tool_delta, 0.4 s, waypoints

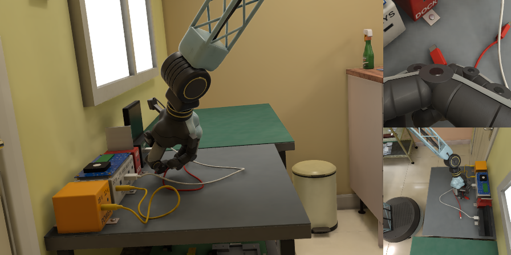R -83 289 994, -23 82 52, 78 -16 60, 0, tips 0 -13 161, 30 -54 60, 0 8 174, -30 -25 119. Camera 1126, -2 20 98, 100 10 0

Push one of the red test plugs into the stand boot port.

R499491483530495496500t500504498i500501500m500492496r500500500
